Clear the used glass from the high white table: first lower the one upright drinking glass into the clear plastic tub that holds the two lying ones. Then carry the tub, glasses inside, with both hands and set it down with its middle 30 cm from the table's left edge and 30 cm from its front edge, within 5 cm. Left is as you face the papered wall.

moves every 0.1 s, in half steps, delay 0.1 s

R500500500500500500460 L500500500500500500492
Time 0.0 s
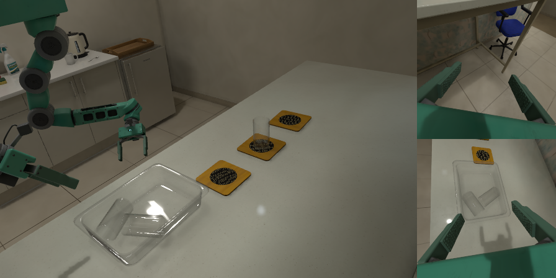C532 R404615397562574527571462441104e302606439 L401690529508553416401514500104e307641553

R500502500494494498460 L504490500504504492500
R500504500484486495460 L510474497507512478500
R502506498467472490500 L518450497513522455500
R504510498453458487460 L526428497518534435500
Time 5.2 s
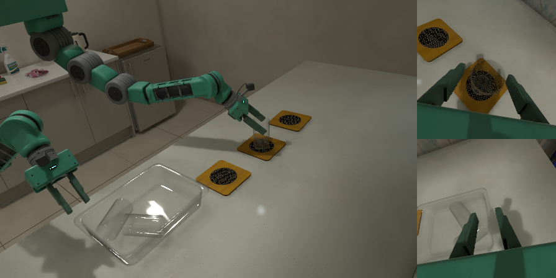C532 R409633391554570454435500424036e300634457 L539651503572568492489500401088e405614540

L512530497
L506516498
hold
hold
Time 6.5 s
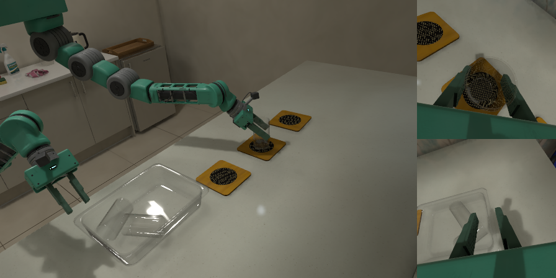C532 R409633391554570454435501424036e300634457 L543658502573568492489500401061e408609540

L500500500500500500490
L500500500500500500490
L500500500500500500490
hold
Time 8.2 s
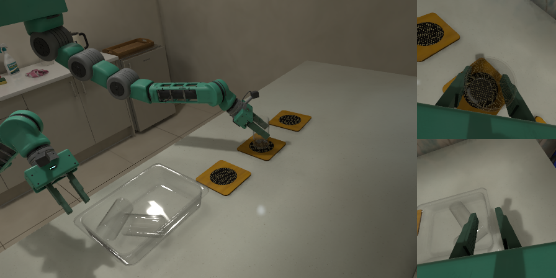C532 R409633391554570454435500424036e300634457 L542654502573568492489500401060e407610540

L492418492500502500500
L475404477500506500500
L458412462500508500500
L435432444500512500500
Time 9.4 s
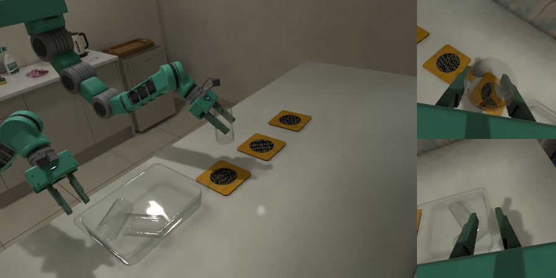C532 R409633391554570454435500424036e300634457 L505631471569568474465500406060e390626534

L407506421500518500500
L407504421500518500500
L409500423500518500500
L407500423500518502500
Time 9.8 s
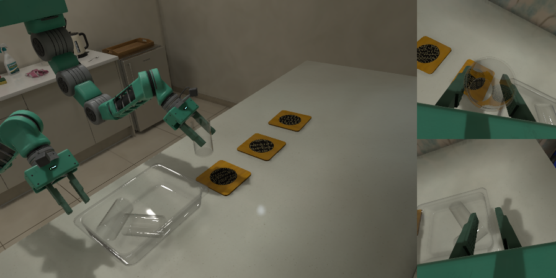C532 R409633391554570454435500424036e301635456 L487632456565568466454500411060e381630531

L408504425500518502500
L410502425500518500500
L408502425500518500500
L412500429500516500500
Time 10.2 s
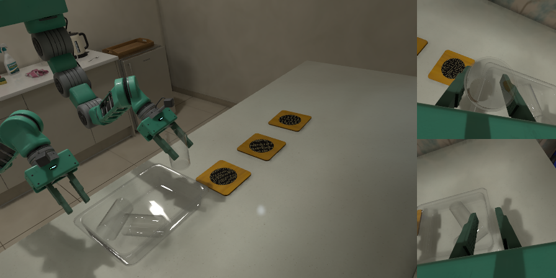C532 R409633391554570454435500424036e301635456 L468632440560568458443500418060e374633529

L420502434500516500500
L435502446500512500500
L454500463500508502500
L477498481500504502500
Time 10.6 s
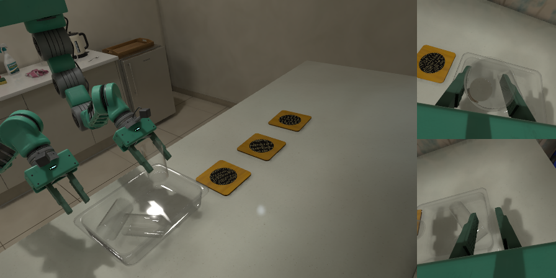C532 R409633391554570454435500424036e301635456 L453632428556568453436500424060e369634526

Le500510496
Le502512498
hold
L500500500e500510500
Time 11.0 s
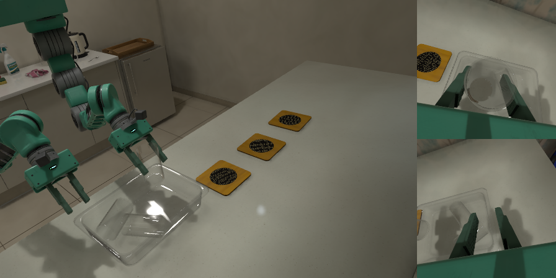C532 R409633391554570454435501424036e301635456 L452632427555568452435500424060e368634525

Le500508500
hold
hold
hold
L500516500
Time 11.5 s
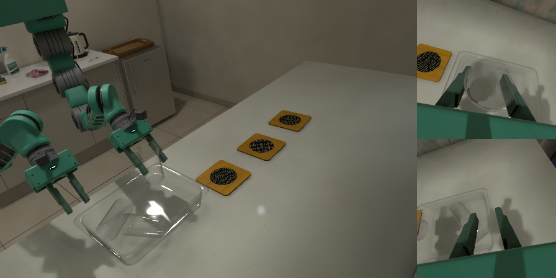C532 R409633391554570454435501424036e301635456 L452632427555568452435500424060e369634525

L500538500
L500564500
L502578500
L502584500
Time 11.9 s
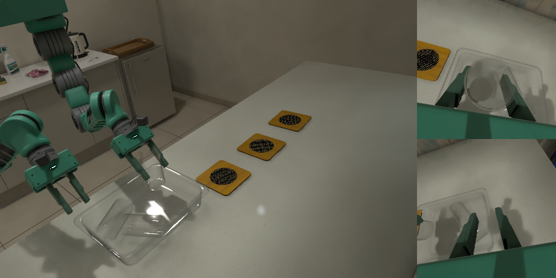C532 R409633391554570454435501424036e301635456 L452641426555569452435500424060e367637527

L502578500
L500562500
L500544500
L500524500
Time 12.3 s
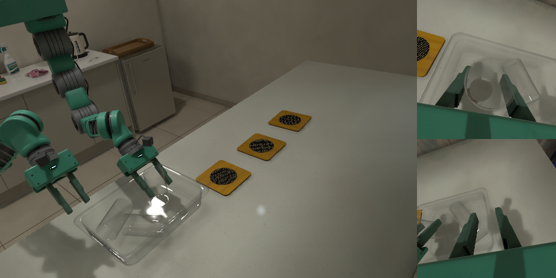C532 R409633391554570454435501424036e301635456 L452655426555569452435500424060e365639530

L500518500500502500522
L498510500
L500504500
hold
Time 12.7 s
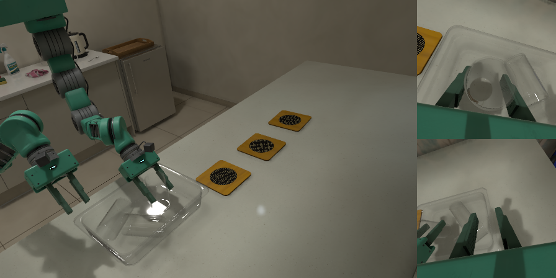C532 R409633391554570454435501424036e301635456 L452658426555568452434500425060e364640531

hold
hold
hold
hold
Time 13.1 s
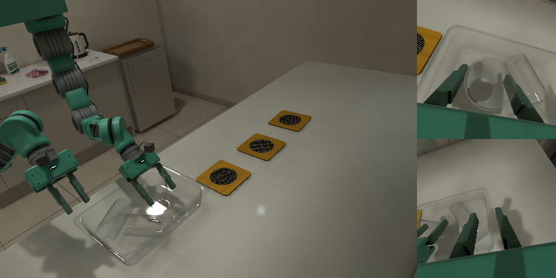C532 R409633391554570454435501424036e301635456 L452659426555568452434500425082e364640531

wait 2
L494486504500498500500
L488470509
L481446515
L475430521
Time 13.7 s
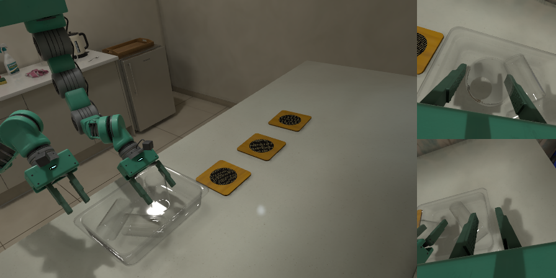C532 R409633391554570454435501424036e301635456 L450655428555568452435500424082e363641532

L471414526
L474414534500500500460
L495428552500500500460
L522452573502498502460
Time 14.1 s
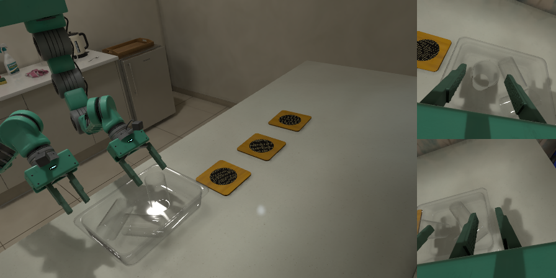C532 R409633391554570454435501424036e301635456 L445641432555568452435500424082e363640532

L543478586504498504500
L549492583
R500500500 L542500570502500502460
L533498550502500502465
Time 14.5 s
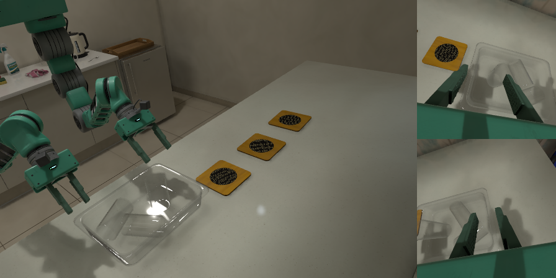C532 R409633391554570454435501424036e301635456 L452634448555569453435500424071e364641537

L518498527
L507500510
L500502502500500500500
hold
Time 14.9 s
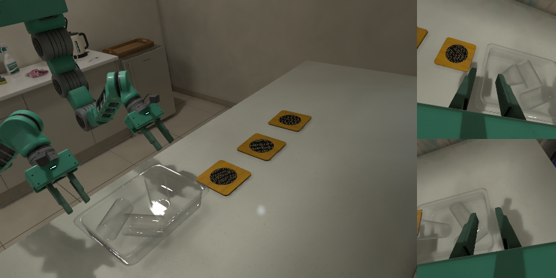C532 R409633391554570454435501424036e301635456 L456634455554570454435500424037e366641539

hold
R506520496 L508520494
R513544489 L515544487
R521574483500500502500 L523572481
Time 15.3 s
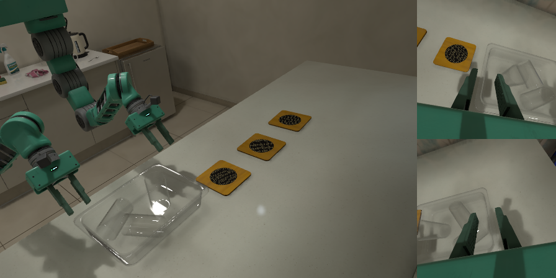C532 R410635391554570454435500424036e301635457 L457636454554570454435500424036e365642539

R525588479 L527584476
R525594479 L529590474
R523586481 L527582476
R519562485 L521558483
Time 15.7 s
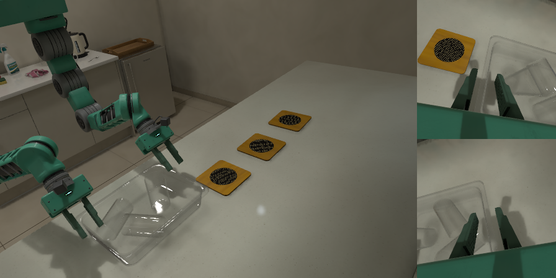C532 R415653386553571454435500424036e300636456 L462653449554571454435500424036e365643540

R513540489 L513538489
R506520496 L506518494
hold
hold
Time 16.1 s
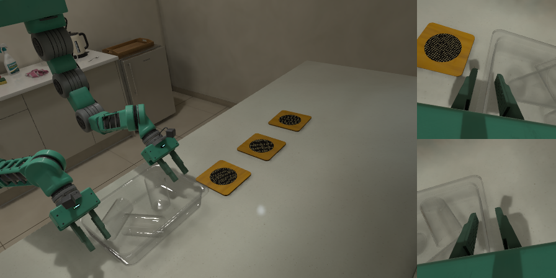C532 R417660385554571454435500424036e301636456 L465660447554570454435500424036e366643540

R500500500498500500464 L500500500500500500464
hold
hold
hold
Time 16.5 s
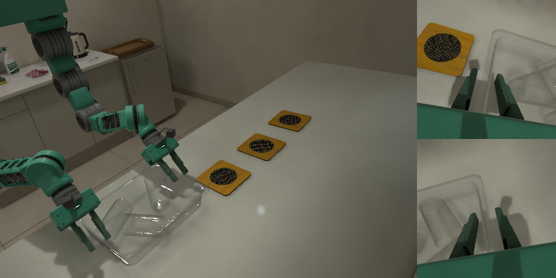C532 R417660385554570453435499424036e301637456 L465660447554570454435500424036e366643540

hold
hold
hold
hold
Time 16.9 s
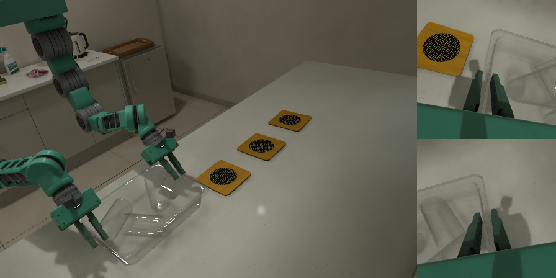C532 R417660385554570453435500424018e301637456 L464660447554570453435500424018e366643539

hold
hold
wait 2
R498482496 L502484504
R498464496 L502466504
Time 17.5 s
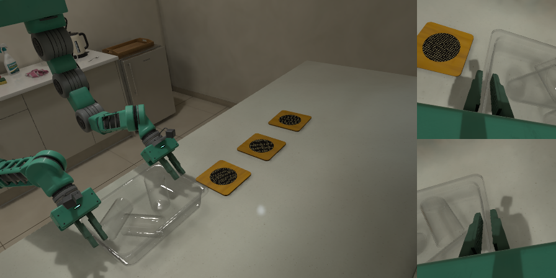C532 R417660385554570454435500424017e301637456 L464660447554570453435499424017e366643540

R500442496 L504442502
R502432494 L506432502
R500436496 L504436502
R498450496 L502452502
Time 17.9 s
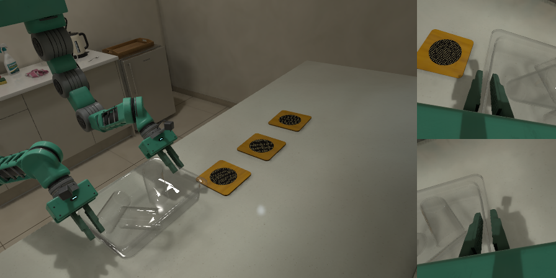C532 R417652385554570454435500424017e303635455 L464652447554570453435499424017e367641538

R498470496 L502472502
L504486502
hold
hold
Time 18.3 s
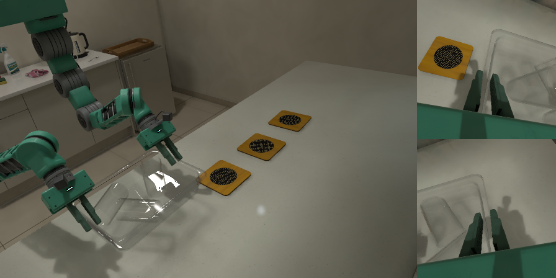C532 R417646385554570454435500424017e304633454 L464646447553570453435499424017e369640536

hold
B500502500
B500506500
B500510500
B500514500
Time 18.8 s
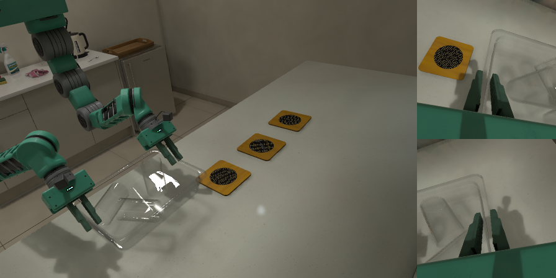C532 R418646386554570454435500424017e304633455 L465646447553570453435499424017e369640537

B501519500
B501523500
B501527500
B501531500
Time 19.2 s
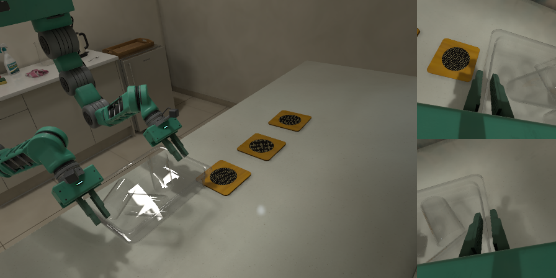C532 R424646392554570454435500424017e311633462 L471646453553570453435499424017e376640544

B501535500
B501539499
B501543499
B501546500
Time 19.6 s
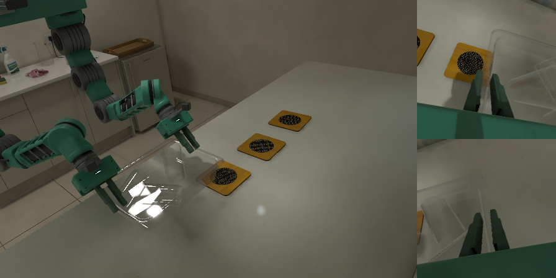C532 R432646401554570454435500424017e319633471 L479646463553570453435499424017e384640553

B501549500
B501552500
B501556499
B502559500
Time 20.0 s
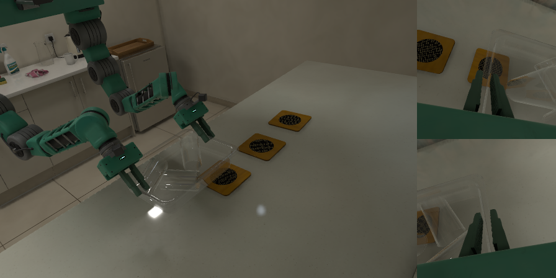C532 R445646416554570454435500424017e332633485 L492646477553570453435499424017e397640567

B502562500
B502565500
B501567499
B501570499
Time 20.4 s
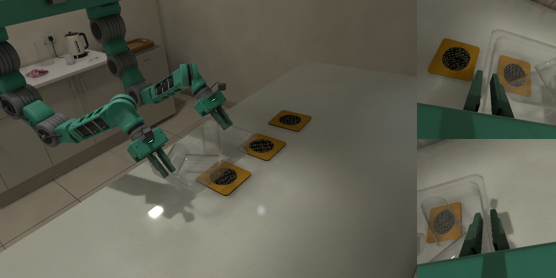C532 R464646437554570454435500424017e353633509 L511646498553570453435499424017e418640591

B502572500
B502573500
B502576499
B502578499
